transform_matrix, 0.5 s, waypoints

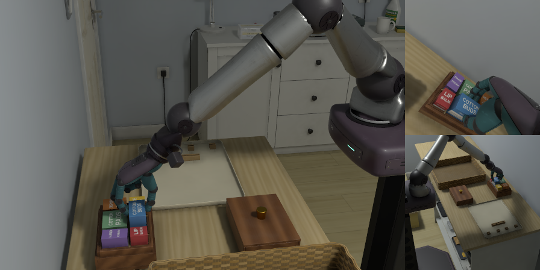R 688 136 107, 0 -1 -100, 100 -2 0, 32, tips 15 22 124, 23 69 125, 6 70 125, -10 42 56, -22 41 51. Base. Camera 681 1018 725, -15 -88 -45, -99 16 0
matrix: 0.021 1.000 0.000 0.688 1.000 -0.021 -0.014 0.136 -0.014 0.000 -1.000 0.107; gripper: 0.032; thumb: 0.015 0.022 0.124; index: 0.023 0.069 0.125; middle: 0.006 0.070 0.125; ring: -0.010 0.042 0.056; little: -0.022 0.041 0.051
base: 0.000 0.000 0.000

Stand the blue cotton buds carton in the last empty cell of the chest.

matrix: 0.021 1.000 0.001 0.688 1.000 -0.021 -0.014 0.136 -0.014 0.001 -1.000 0.096; gripper: 0.037; thumb: 0.015 0.019 0.124; index: 0.024 0.072 0.126; middle: 0.006 0.073 0.125; little: -0.021 0.041 0.051
